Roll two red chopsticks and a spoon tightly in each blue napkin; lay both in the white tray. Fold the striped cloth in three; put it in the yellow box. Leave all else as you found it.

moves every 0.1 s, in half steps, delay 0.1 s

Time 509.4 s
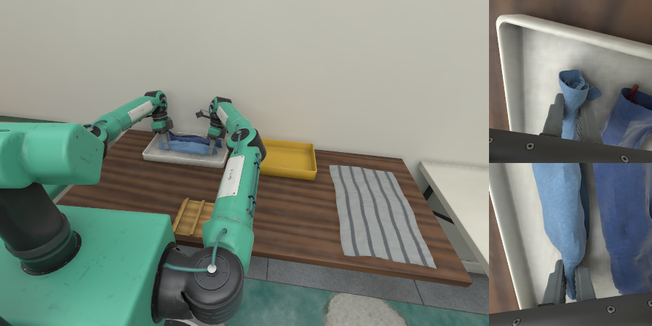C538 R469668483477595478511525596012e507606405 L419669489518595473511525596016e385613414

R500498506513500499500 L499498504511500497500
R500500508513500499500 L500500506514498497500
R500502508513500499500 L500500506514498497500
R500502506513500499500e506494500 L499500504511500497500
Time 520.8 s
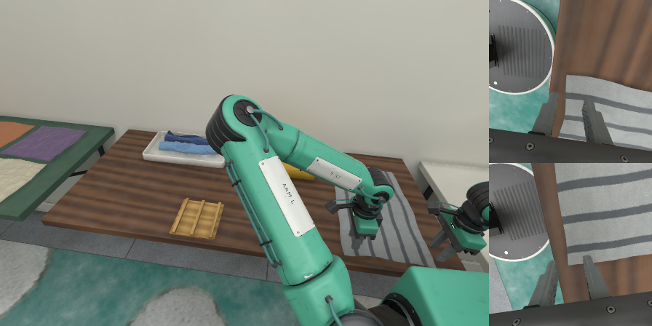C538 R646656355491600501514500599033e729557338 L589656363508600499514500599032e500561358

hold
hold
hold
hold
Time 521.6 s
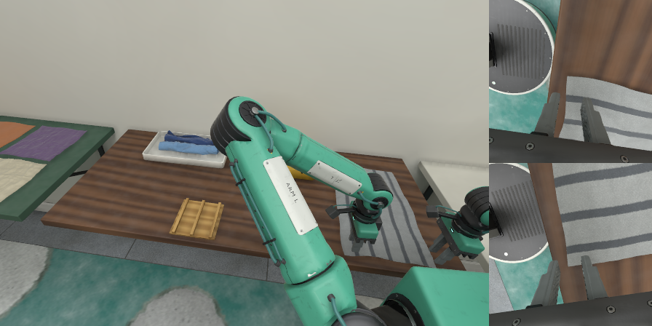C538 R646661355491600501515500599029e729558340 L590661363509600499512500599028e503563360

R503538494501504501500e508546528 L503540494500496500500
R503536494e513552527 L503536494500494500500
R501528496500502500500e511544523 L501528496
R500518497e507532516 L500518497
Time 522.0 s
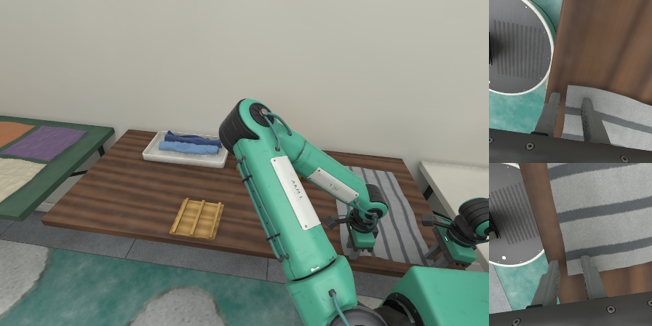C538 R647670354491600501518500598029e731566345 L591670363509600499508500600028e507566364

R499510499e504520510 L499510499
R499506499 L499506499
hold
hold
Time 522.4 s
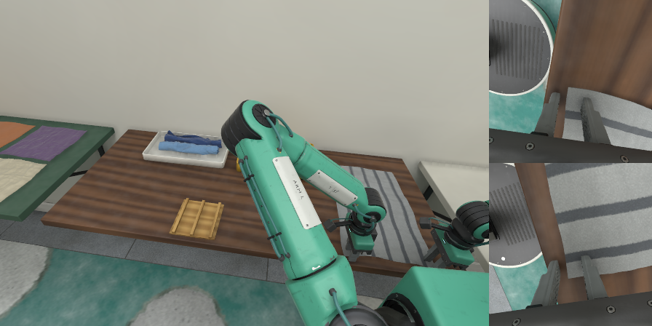C538 R647672354491600502518500598029e732570348 L591672363509600499508500600028e508567366

R500502500500500500495 L500502500500500500495
R500502503500500500490 L500502503500500500490
R501502504 L500502506
R501502504500500500495 L500502506500500500495
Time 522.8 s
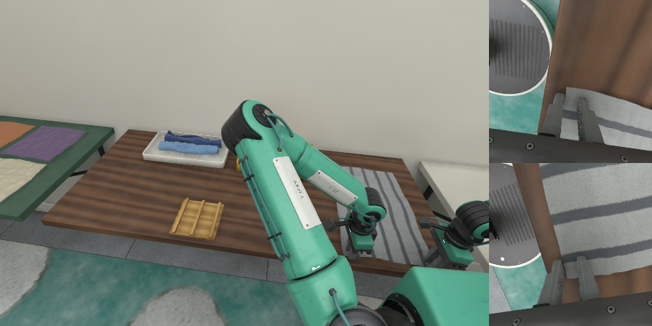C538 R647672355492600502518500598018e732570348 L591672363509600500508500600018e508567366

R501502504 L500502506
R501502504500500500496 L500502506500500500496
R501502504 L500502506
R501502504500500500495 L500502506500500500495
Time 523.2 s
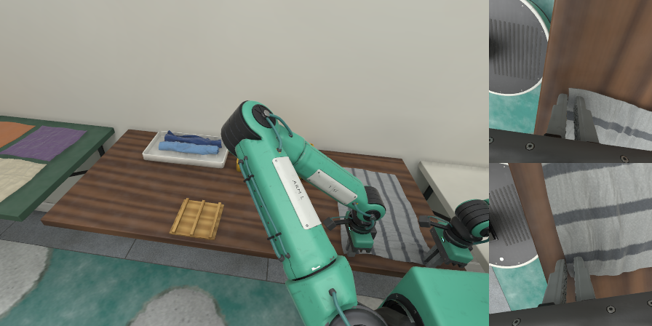C538 R647672356491600502518500598011e732571347 L591672364509600500508499600010e508567366

R503502506500500500495 L499502504500500500495
R501502504 L500502503
hold
L499502501
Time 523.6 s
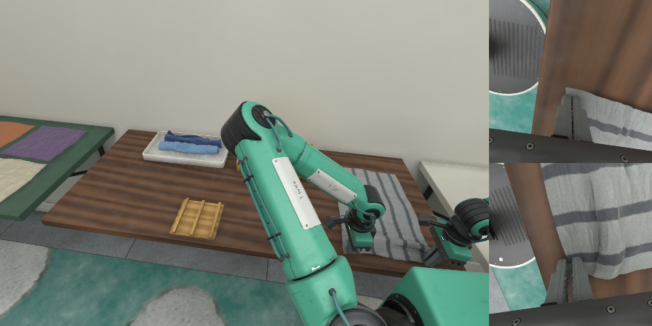C538 R647672357491600502518500598007e732571347 L591672365509600500508500600000e508568366

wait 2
R501498499 L499496499
R501494496 L500488500500500500540
R500492494 L503484506497504500540e499494496
R499488493 L504484507497508500538
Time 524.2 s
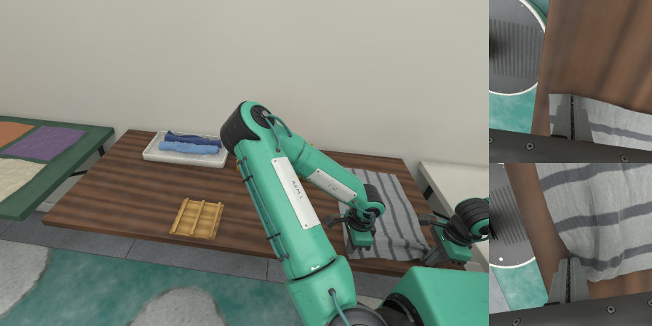C538 R648671357491600502518500598003e733571347 L591671366509600500508500600012e507567366

R500486492 L503494506
R500488492 L501502501
R499490493 L500510500
L499512499
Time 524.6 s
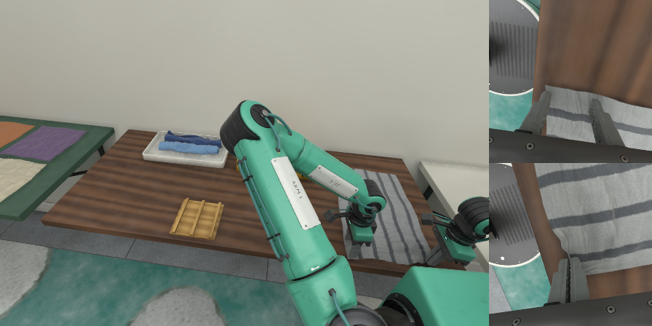C538 R648669356491600502518500598003e733570346 L592670367509600498511501599050e507567365

L500510497
R499498499 L500508497
hold
hold
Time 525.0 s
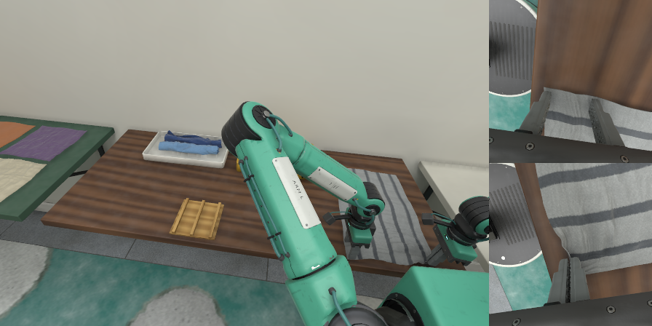C538 R647668355491600502518500598003e733569345 L592672367509600498511501599050e508568366

hold
hold
L499496499
L500490494500500500490
L503490477500496500488
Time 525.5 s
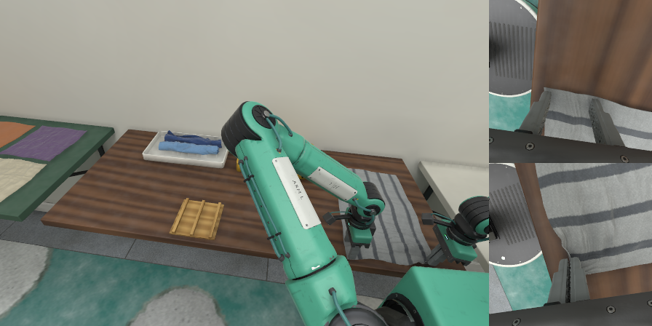C538 R647668355491600502518500598003e733569345 L591671367509600498511501599047e508568366

L504492462499494501500
L504500470
L503508489499498499500
L500510497
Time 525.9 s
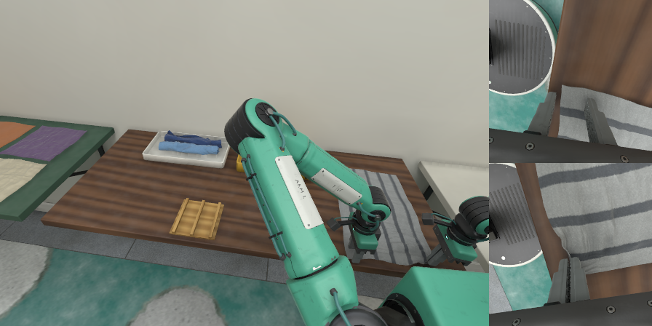C538 R647668355491600502518500598003e733569345 L593671362508600498509501600038e510566366

L499508499
hold
hold
hold
L499504501500500500496
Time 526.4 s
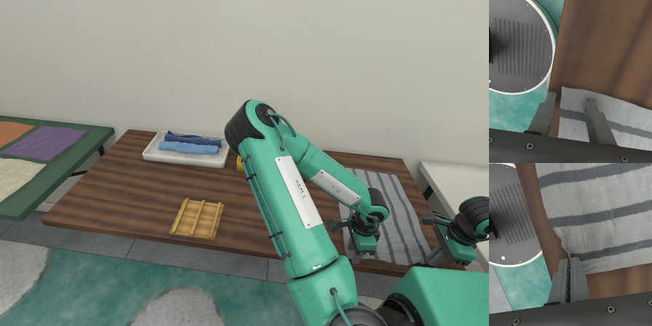C538 R647668355491600502518500598003e733569345 L593672362509600498508501600038e510567367

L499504501500500500492
L499504501
L499502501499500501496
L500502503
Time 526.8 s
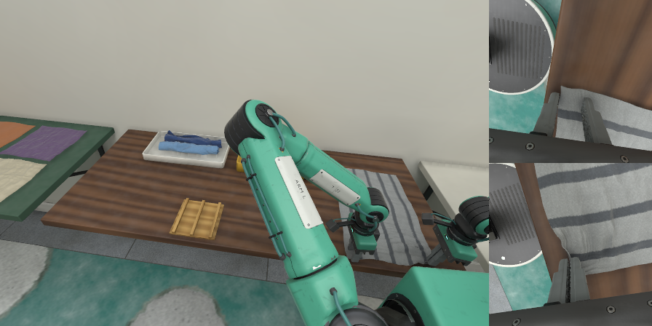C538 R647668355491600502518500598003e733569346 L593672363509600499508501600026e510567367

L500504503500500500496
L499504504
L499502504500500500497
L500502506e503500503
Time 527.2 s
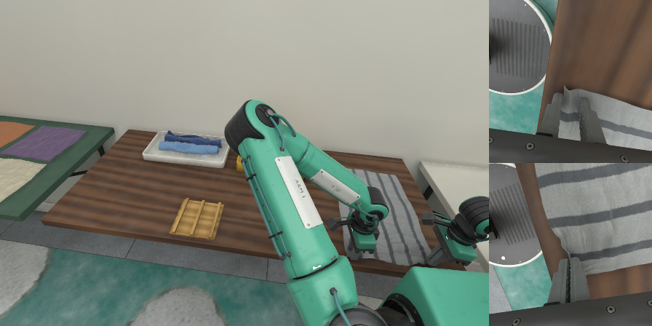C538 R647668355491600502518500598003e733569346 L593672363509600499508501600018e510567367

L500502503499500499496e501500501
L500504503
L500504503500500500496
L500504503
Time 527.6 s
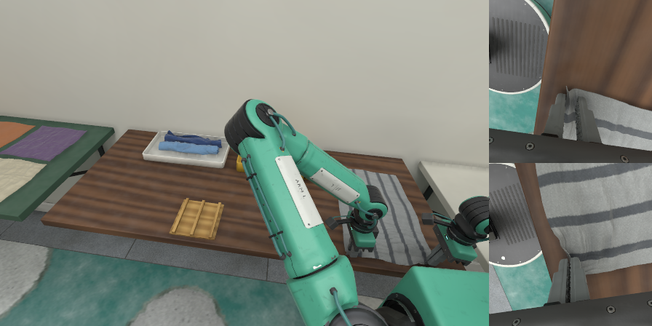C538 R647668355491600502518500598003e733569346 L593672364509600498508501600010e510567367

L500502503500500500497
L500502506
L499504504500500500495
L500504503
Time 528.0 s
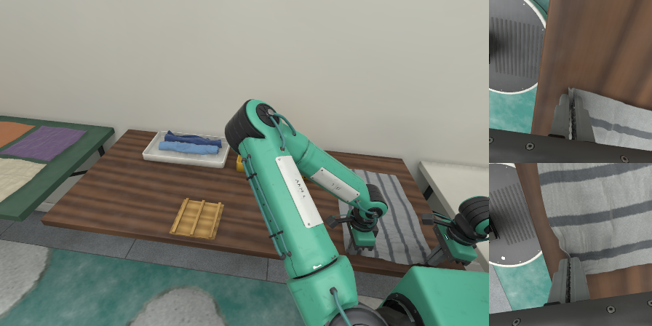C538 R647668355491600502518500598003e733569346 L593672365509600498508501600002e510567367

hold
L499504501
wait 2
R501488504500498500500 L499488504501502501500
R501476510 L500474508501504501500
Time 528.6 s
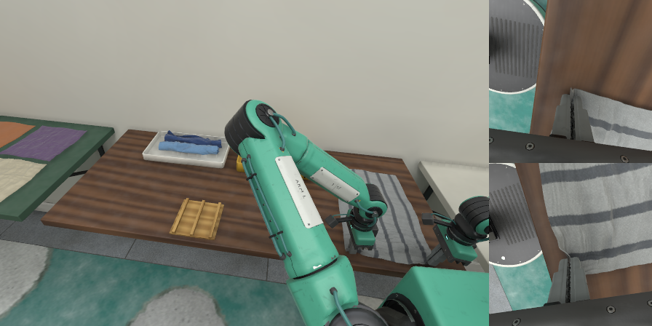C538 R647668355491600502518500598003e733569346 L593672366509600498508501600002e510567367

R501472513500498500500 L503466511501504499500
R503472517 L504464513501504499500
R503472523500498500500 L504466518500504500500
R504472527e507494490 L504466524500504500500
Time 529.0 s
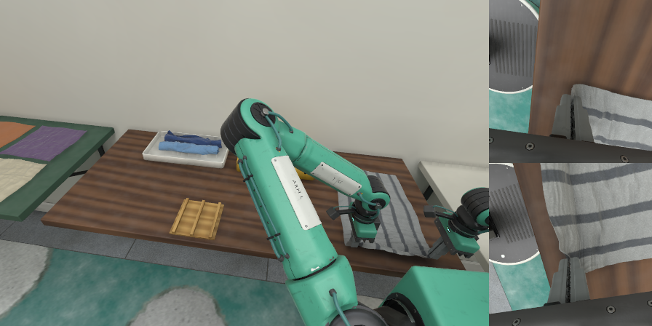C538 R648663359491600502517500599003e735568343 L593666368509600499511500599002e507565365

R507470533497498500500e506496492 L504470530497504500500
R507470538494498500500e507502496 L506472534496504501500
R507476541496498501500e503506500 L508476537496504501500
R507480544496498501500 L508480540496502501500
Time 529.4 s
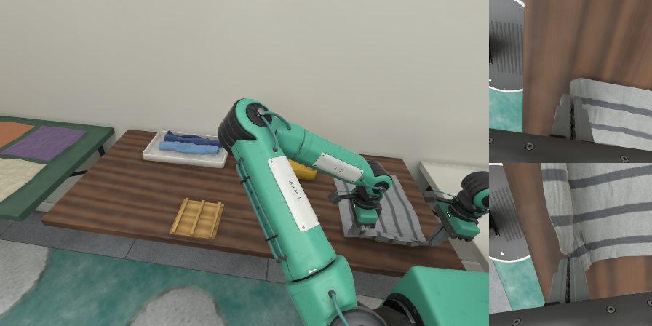C538 R649656366491600499515502599003e737567341 L594659375508600497514502599002e506565364

R507482547496500501500 L508484542496500501500e514506511
R508486548496500499500 L508486545497500500500e514506511
R510488550496500499500 L510488547496500499500e516512516
R508492551496500501500 L510492547494500500500
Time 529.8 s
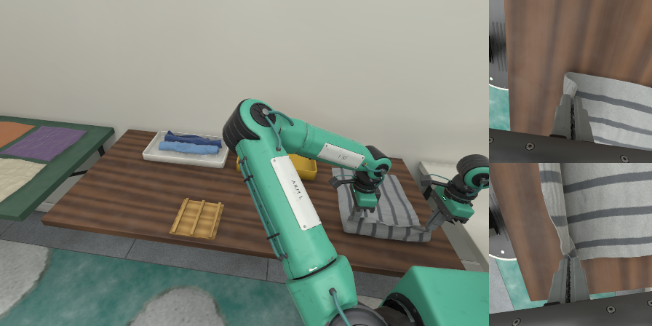C538 R651653377490599495515506599003e736569342 L596655385508599493515506599002e509566366

R508498551496500501500 L508498545496500501500
R508502551496500501500 L508502545496500501500
R507506550496500501500 L510504544
R508510548494500500500 L510506544497500500500
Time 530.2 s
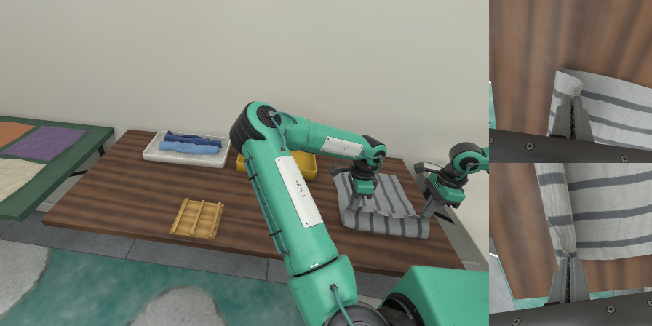C538 R653652389490599492515510598003e735572346 L598655396507599489514510598002e512570370

R508514548 L508510542494500500500
R508516545497500500500e482516524 L507514541e525520520
R507518541497500500500e480514523 L507516535497500500500
R506522537497500500500 L506516531496500501500
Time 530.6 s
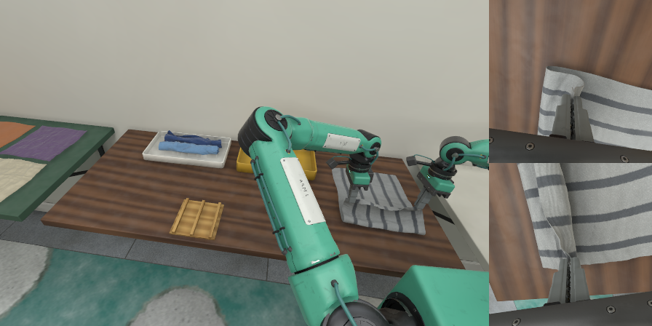C538 R655655400489599488515514598003e732576351 L600657406507599485514514598002e517574374

R504524535496500501500 L506520528496500501500
R506526534 L506522525
R506526531 L504522524
R506524525500500500500 L503520523499500499500
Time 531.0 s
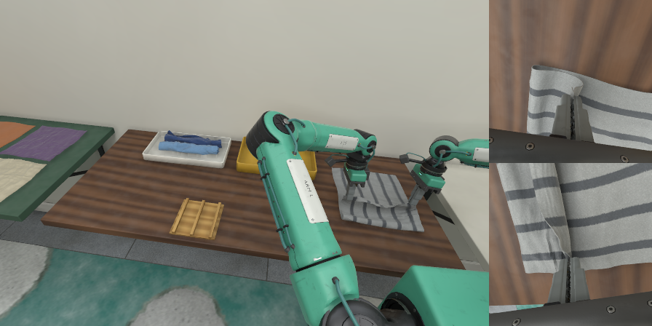C538 R657661408489598485514517597003e729581356 L601662413506598482514517598002e522579377

R504522524 L504520521
R503520520 L504518518
R501512510 L503512508
hold
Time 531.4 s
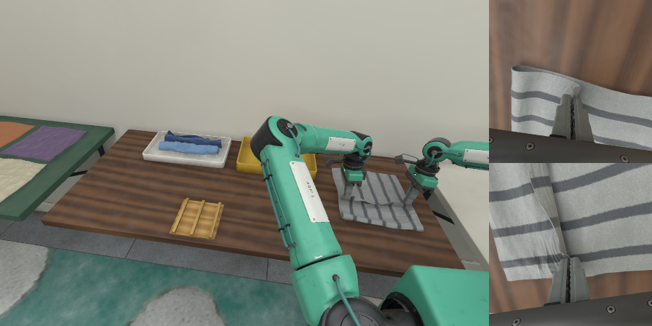C538 R658667414489598484514517597003e726585359 L602667418506598481514518597002e524583380

hold
hold
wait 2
L497498500
hold
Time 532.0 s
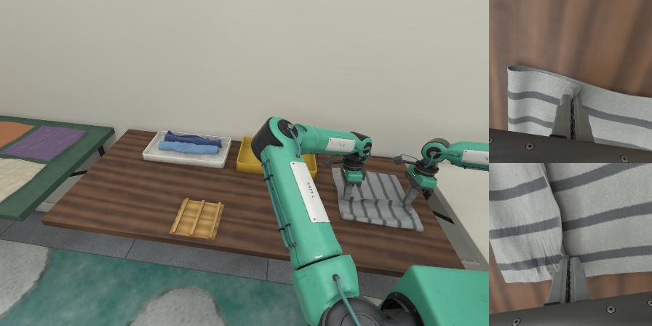C538 R658667414489598485514517597003e726585359 L602668418506598482514517597002e525584380

hold
hold
R500502506 L501502504
R500506511 L501506510
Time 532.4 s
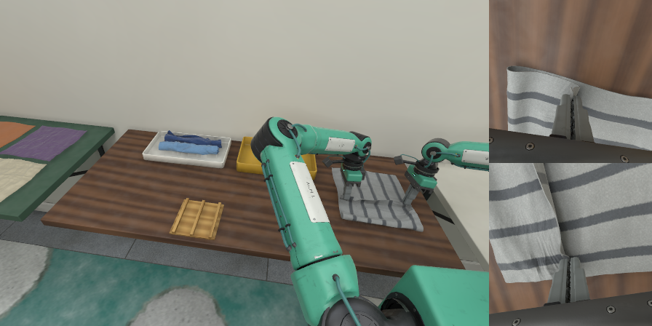C538 R658667414489598485514517597003e726585359 L602667418506598482514517597002e524584380

R501508513 L500510511
R500508511500500500512 L499510510501500501512
R500506508506500500500 L500506508506500500500
R501504510511500497524 L501502510511500497514
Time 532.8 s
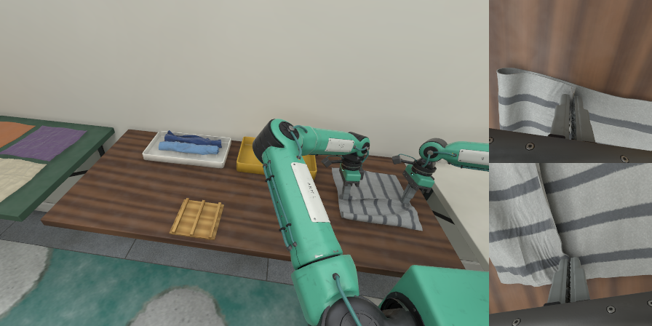C538 R658669417489598484514517597004e725587360 L602670421506598482514517597014e526585381

R501500513516500496500e496488499 L501500513517500497500e500490497
R501498513517500497510 L501498516517500497510e501488496
R503498517517500497500 L501498521516500499500
R504500521514500497500 L504498530514500497500
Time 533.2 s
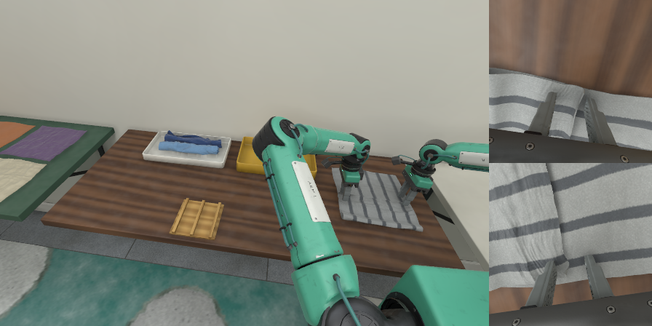C538 R658670420490599495515507599038e725585360 L603670424508599492515506599038e525583380

R503498523508500500500 L506498534
R503496523 L506496534503500500500
R504484530 L507484541
R506472540500500500503 L507472544500500500503
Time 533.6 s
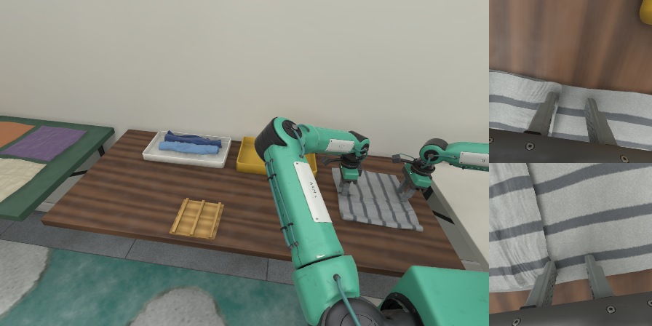C538 R659670426491600501515500599038e725585360 L604670432509600499515500599038e528584381

R504470544 L507470544
R506476542 L506474545501498499500
R507480544e472504517 L507480547
R507486544501500499500 L507486547503498500500
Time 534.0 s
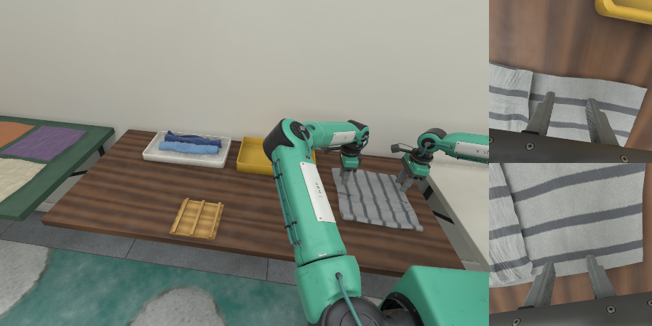C538 R661664435491600501515500599041e721586363 L605664442509600499514500599041e533586382

R507490544 L507492547503496500500
R506494542503500500500 L507494547
R507496544 L507496547
R507500544 L508500548501498501500
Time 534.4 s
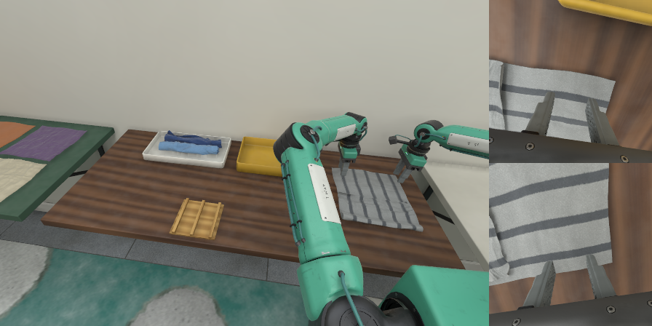C538 R662662445491600502515499599041e715588366 L607663453509600500512499599041e541590385

R507506544 L508506548503496500500
R504508541 L506510542
R503506523 L501504524
L500498506
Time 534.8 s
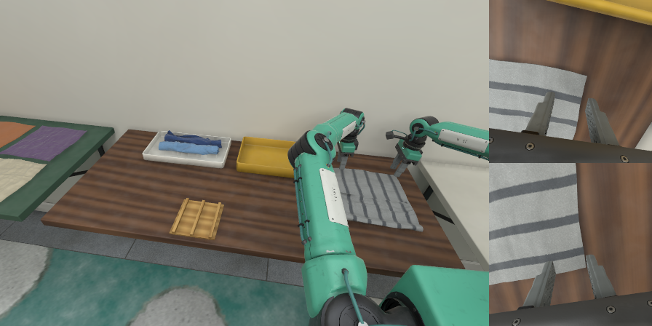C538 R664664455491600502515499599041e708593371 L609664464509600500510499599041e551597386

R499496496
hold
hold
L499500499
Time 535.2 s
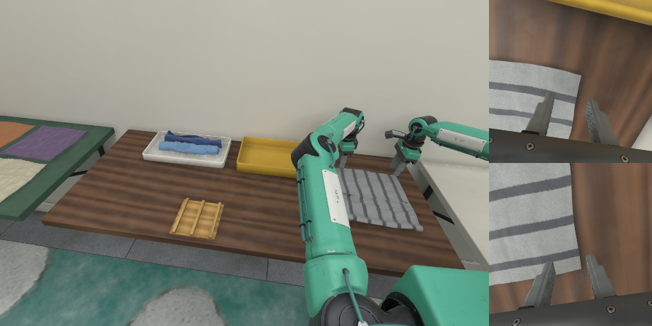C538 R664664456491600503515499599041e708593371 L609664465509600501510498599041e553597387

hold
L499500496
hold
hold
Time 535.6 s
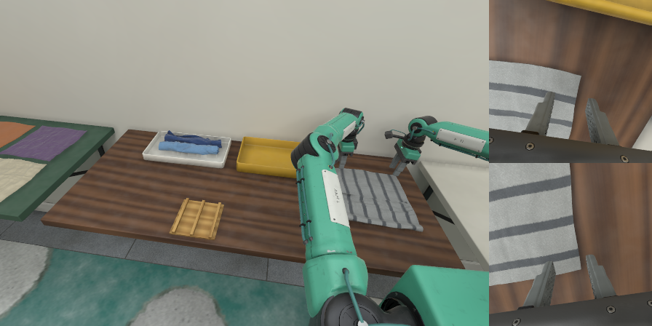C538 R664664456491600503515499599041e708593371 L609665465509600501510498599041e552598387

hold
R501512499 L494512497500498500500
R504526499 L492524497500496500500
R504528499 L493528499
R501520499 L496522499e514512503
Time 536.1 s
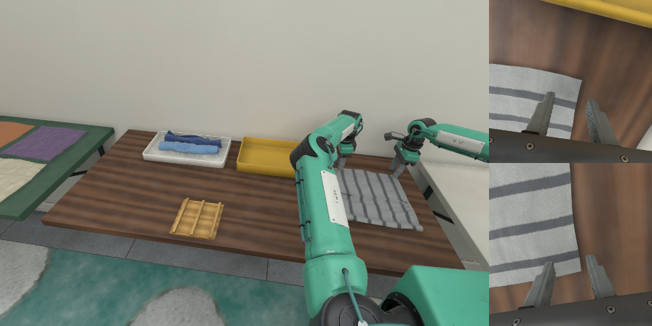C538 R664667456491600502515499599041e708595371 L608668465509600501509498600041e552599387

R500514497 L499514499e514510500
R499510496 L500506497
R499508499 L499506496
R499506499 L497506497
